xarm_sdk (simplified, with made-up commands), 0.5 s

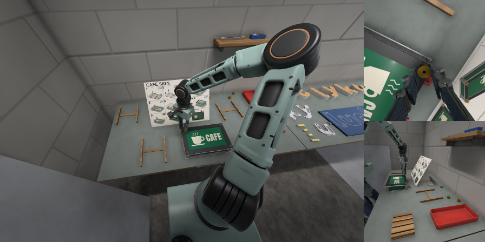R 438 48 88, 0 0 -100, 73 68 0, 25. Base. Head -8 50. Camera -5 123 691, 63 -9 -77, -15 -99 0
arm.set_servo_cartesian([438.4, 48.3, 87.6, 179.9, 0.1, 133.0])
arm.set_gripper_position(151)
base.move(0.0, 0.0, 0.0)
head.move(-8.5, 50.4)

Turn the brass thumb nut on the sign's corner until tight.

arm.set_servo_cartesian([438.3, 50.1, 87.5, 179.9, 0.2, 70.0])
arm.set_gripper_position(0)
base.move(-0.1, -0.1, 0.0)
